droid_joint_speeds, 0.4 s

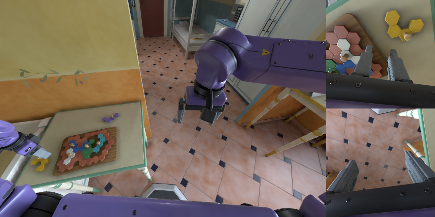R joints 146 38 70 118 102 105 -142, 346 -92 313, 0 0 -100, 0 100 0, 94. L joints 160 27 -55 113 15 -40 -74, 270 588 80, 0 0 -100, 37 93 0, 33. Torso joints 705. Base. Camera 127 5 617, 65 4 -76, 6 -100 0

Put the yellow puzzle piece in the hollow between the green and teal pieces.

[0.00, 0.01, 0.00, 0.00, 0.00, 0.00, 0.00, 0.00, -0.22, 0.22, -0.06, -0.37, 0.23, -0.12, 0.24, 0.65, 0.000, 0.000, 0.000, 0.000]
